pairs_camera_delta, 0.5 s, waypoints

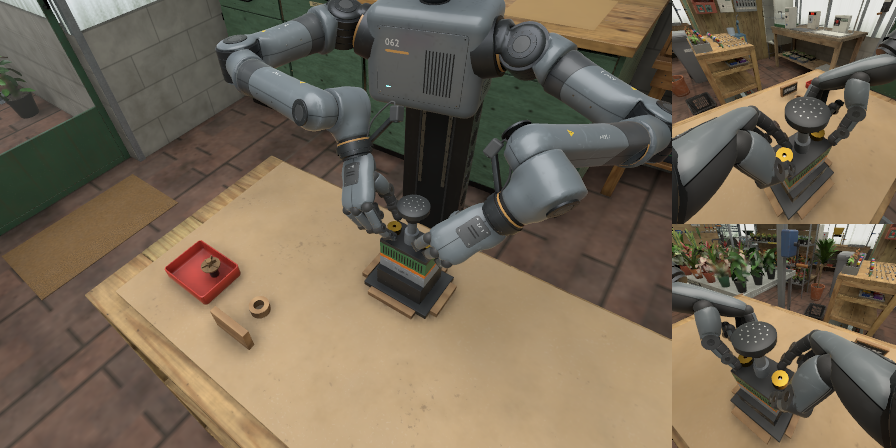R 100 1 766, 59 65 47, -41 75 -52, 19, tips 17 22 123, 26 71 125, 6 43 73, -13 40 65. L 163 34 729, -15 23 96, 83 -51 25, 6, tips 16 -31 123, 25 -62 124, 6 -45 63, -14 -43 56. Base. Camera 1575, -8 -69 -72

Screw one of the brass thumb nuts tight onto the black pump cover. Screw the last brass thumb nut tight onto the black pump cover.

R: position x=-2 y=+2 z=-3 rotation rx=-1.5 ry=-8.1 rz=-8.7 grip=-1 thumb thumb_x=+0 thumb_y=+0 thumb_z=+0 index index_x=+0 index_y=+0 index_z=+0 middle middle_x=+0 middle_y=+1 middle_z=+1 ring ring_x=+0 ring_y=+0 ring_z=+1 | L: position x=+1 y=+2 z=-1 rotation rx=-0.2 ry=+0.3 rz=+0.6 grip=-6 thumb thumb_x=+5 thumb_y=-30 thumb_z=-13 index index_x=-2 index_y=+27 index_z=-14 middle middle_x=+0 middle_y=+1 middle_z=+1 ring ring_x=+0 ring_y=+1 ring_z=+1 | base forward=+0 left=+0 turn_left=+0.0
